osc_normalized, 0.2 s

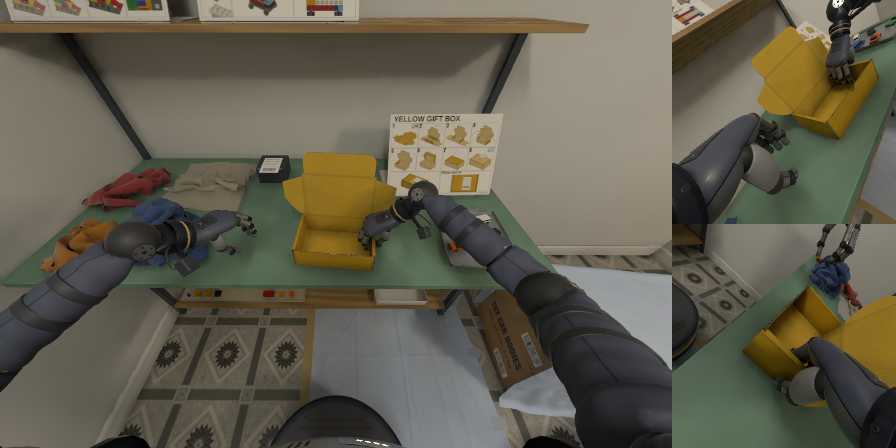R 570 -116 23, 5 0 -100, -4 100 0, 3, tips 17 43 122, 21 62 125, 4 60 125, -13 59 121, -28 59 109. L 500 237 132, 27 -19 -94, -77 54 -34, 36, tips 15 -21 124, 21 -73 126, 4 -72 125, -12 -73 121, -28 -75 110. Base. Head 0 46. Camera 131 0 575, 70 0 -72, 0 -100 0

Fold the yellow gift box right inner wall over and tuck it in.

[0.000, 0.000, 0.000, 0.000, 0.000, 0.000, 1.00, 0.000, 0.000, 0.000, 0.000, 0.000, 0.000, 0.000, 0.000, 0.000, 0.000, 0.000, 0.000, 0.000, 0.000, 0.000, -0.001, 0.000, 0.002, 0.000, 0.000, 0.000, 0.25, 0.000, 0.000, 0.000, 0.000, 0.000, 0.000, 0.000, 0.000, 0.000, 0.000, 0.000, 0.000, 0.000, 0.000, 0.000, 0.027, 0.000, 0.000, 0.000, 0.000]
